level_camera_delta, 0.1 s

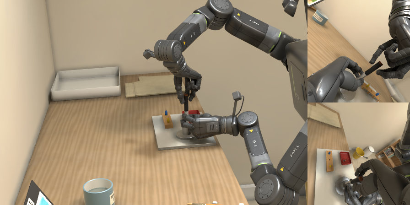R 75 590 1675, 0 100 0, 62 0 78, 21, tips 15 28 124, 24 63 125, 6 64 125, -10 41 58, -22 40 53. L 78 658 1666, -56 9 83, 83 0 56, 6, tips 16 -35 124, 24 -56 126, 6 -57 125, -10 -43 56, -22 -42 51. Base. Camera 741, -2 34 94, 100 6 0

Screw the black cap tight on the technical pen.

R501499499500440500499t500501500i499502500m500500500r500500505l501499505 L500500500500500500494t503479492i496515493m500508496r500501500l501501501 B500500500
